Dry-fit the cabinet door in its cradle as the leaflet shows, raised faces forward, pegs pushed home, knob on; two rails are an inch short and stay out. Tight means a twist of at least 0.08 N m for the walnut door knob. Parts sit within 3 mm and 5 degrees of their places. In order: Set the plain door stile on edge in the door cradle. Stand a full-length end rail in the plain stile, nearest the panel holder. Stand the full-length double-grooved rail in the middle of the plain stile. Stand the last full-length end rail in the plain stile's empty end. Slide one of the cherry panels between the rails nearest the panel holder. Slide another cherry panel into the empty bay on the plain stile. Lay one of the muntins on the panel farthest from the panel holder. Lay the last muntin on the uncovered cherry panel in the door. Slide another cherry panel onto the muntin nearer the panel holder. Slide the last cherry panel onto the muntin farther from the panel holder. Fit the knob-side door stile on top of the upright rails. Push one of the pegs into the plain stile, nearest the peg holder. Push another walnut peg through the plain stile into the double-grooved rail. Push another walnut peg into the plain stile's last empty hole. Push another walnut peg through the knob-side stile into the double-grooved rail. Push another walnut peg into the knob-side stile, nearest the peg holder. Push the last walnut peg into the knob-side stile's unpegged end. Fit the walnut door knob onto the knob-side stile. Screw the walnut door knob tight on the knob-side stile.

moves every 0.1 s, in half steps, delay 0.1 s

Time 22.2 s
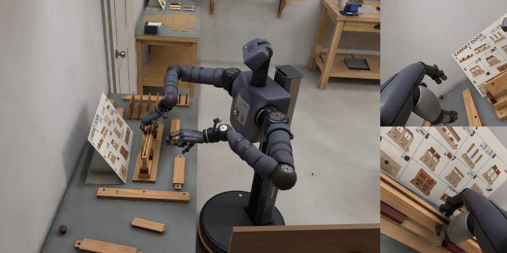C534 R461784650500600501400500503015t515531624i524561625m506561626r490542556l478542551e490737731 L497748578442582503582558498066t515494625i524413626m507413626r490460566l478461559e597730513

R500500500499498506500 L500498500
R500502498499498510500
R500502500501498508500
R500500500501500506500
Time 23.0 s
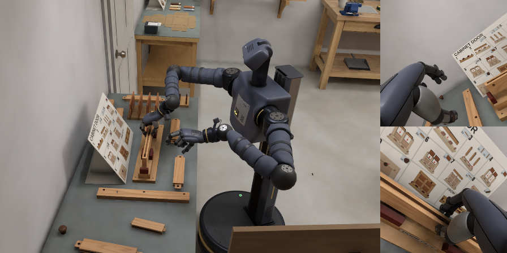C534 R460785650493600501400493501015t515531624i524561625m506561626r490542556l478542551e490737731 L497748578442582502582558498066t515494625i524413626m507413626r490460566l478461559e597730513

hold
Rt503518494m500489494r500501500
R500496500502502500500
hold
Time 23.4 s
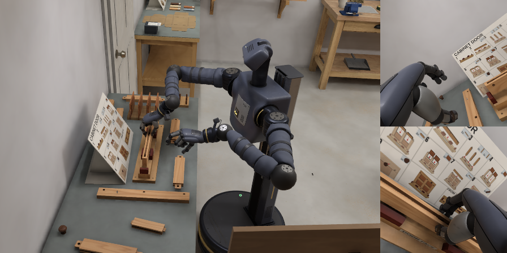C534 R460785650493600501400493501015t515531624i524561625m506561625r490542556l478542551e490737730 L497748578442582502582558498066t515494625i524413626m507413626r490460566l478461559e597730513

hold
R502498500
hold
hold
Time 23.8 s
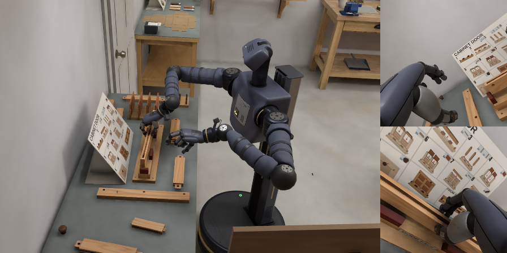C534 R461785650493600502400493502015t516531624i524561625m506560625r490543556l478542551e490737730 L497748578442582502582558498066t515494625i524413626m507413626r490460566l478461559e597730513

hold
hold
R500498500500498498500
R500498502498496496500
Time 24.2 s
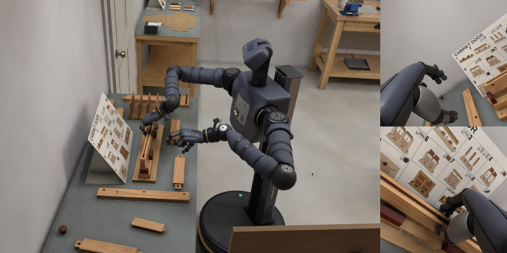C534 R461785650493600502400493502015t516531624i524561625m506560625r490543556l478542551e490737730 L497748578442582502582558498066t515494625i524413626m507413626r490460566l478461559e597730513

R500498502
R500498502498496498500
hold
hold
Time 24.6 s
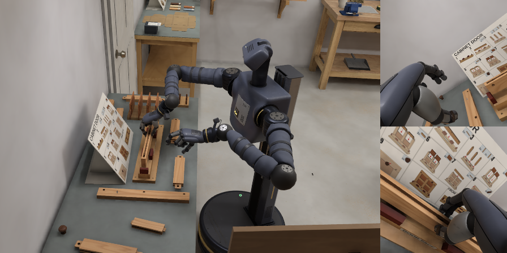C534 R460785650495600500400495499015t516531624i524561625m506560625r490543556l478542551e491737732 L497748578442582502582558498066t515494625i524413626m507413626r490460566l478461559e597730513

hold
hold
hold
R500500500
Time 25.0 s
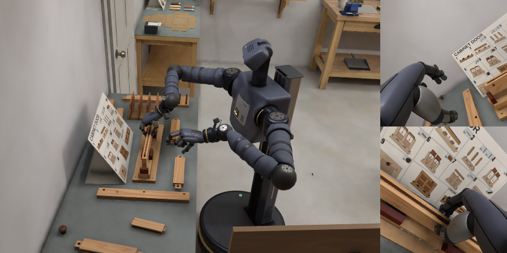C534 R460785650495600500400495499015t516531624i524561625m506560625r490543556l478542551e491737732 L497748578442582502582558498066t515494625i524413626m507413626r490460566l478461559e597730513

R500504500
R502506500e500498500
R502506500t500518495m499490496e500498502
R500506500e500498502
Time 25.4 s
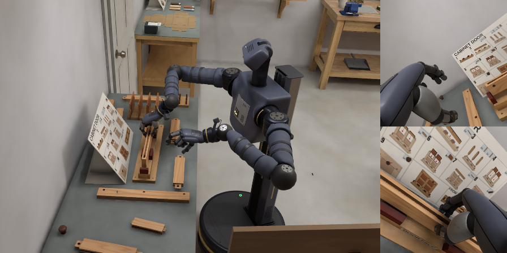C534 R460786650495600500400495499015t516531624i524561625m506560625r490543556l478542551e491737732 L497748578442582502582558498066t515494625i524413626m507413626r490460566l478461559e597730513

R500508500
R500508500
R502508500
R502508500498498500500
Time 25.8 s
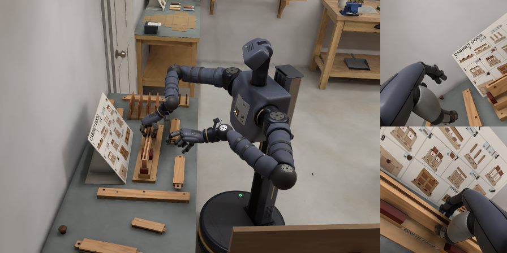C534 R460788650495600500400495499015t515531624i524561625m506560625r490543556l478542551e491738732 L497748578442582502582558498066t515494625i524413626m507413626r490460566l478461559e597730513

R502508500
R500508502
R500508500
R502508500
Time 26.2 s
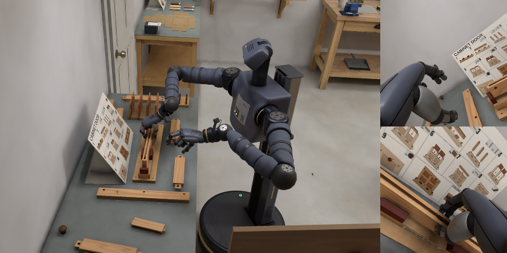C534 R460791651495600499400495498015t515531624i524561625m505560625r490543556l478542551e491739733 L497748578442582502582558498066t515494625i524413626m507413626r490460566l478461559e597730513

R502508500
R502508500
R500508502
R500506502
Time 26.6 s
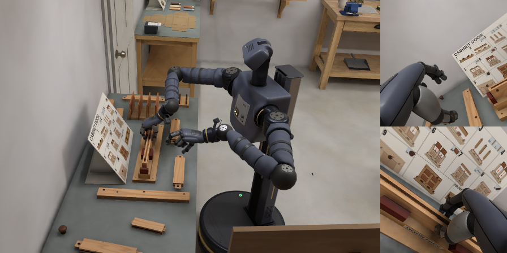C534 R461793650495600499400495498015t515531624i524561625m505560625r490543556l478542551e491740733 L497748578442582502582558498066t515494625i524413626m507413626r490460566l478461559e597730513

hold
R500504500500500500500
hold
hold
R500500500
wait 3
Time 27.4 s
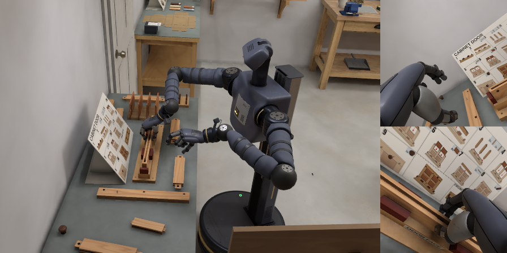C534 R461793650495600499400495498017t515529624i524561626m506561626r490543556l478542551e491740733 L497748578442581502581558498066t515494625i524413626m507413626r490460566l478461559e597730513

Rt500512496i499494498m500494497
R500504500t500502500i500499500m500499500
R500504502t500499500i500501500m500501500
Rt500498500i500503500m500503500
Rt500497500i500503500m500504500
Rt500494500i500507500m500508500r500499501l500499501
Rt500485500i500514500m500515500r500497503l500500503
Rt500479500i500521500m500521500r500498506l500499504
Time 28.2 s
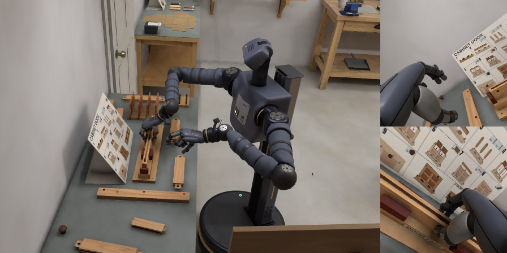C534 R461794651495600499400495498028t515524625i524567626m506567626r490542556l478542551e491741733 L497748578442582502582558498066t515494625i524413626m507413626r490460566l478461559e597730513

Rt500485500r500499504l501498506
Rr500500503
Rm501503500r500500502l501499502
Rr500500502l500500502
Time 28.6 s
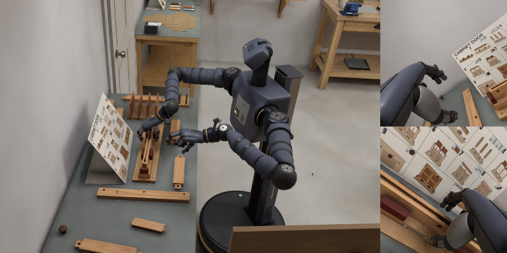C534 R461793651495600499400495498064t515507625i524586626m506586626r490540562l478540557e491741733 L497748578442582502581558498066t515494625i524413626m507413626r490460566l478461559e597730513

Rr500500502
Rr500500502
R502492500r500500502
R502470504500502500500r500500502l501499501
R504456516498504498500
